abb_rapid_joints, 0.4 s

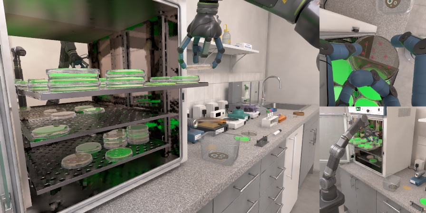R joints 71 23 94 54 136 -106 35, 461 -145 408, 33 -22 -92, -75 52 -40, 0, tips 0 -34 142, 50 0 146, 0 -21 94, -50 0 147. Camera 86 379 366, 73 -67 -15, -68 -73 -3
MoveAbsJ [70.8,22.9,94.1,53.6,136.4,-105.7,34.5], vmax, fine, tool0;
g_MoveTo 0.0;
Set_thumb [0.0,-34.4,141.5];
Set_index [49.7,0.0,146.5];
Set_middle [0.0,-20.7,94.1];
Set_ring [-49.5,0.0,146.5];

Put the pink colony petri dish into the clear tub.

MoveAbsJ [87.4,30.3,98.3,66.7,135.7,-93.6,28.8], vmax, fine, tool0;
Set_thumb [0.0,-34.2,141.5];
Set_index [45.2,0.0,146.3];
Set_middle [0.0,-20.7,93.8];
Set_ring [-45.0,0.0,146.3];
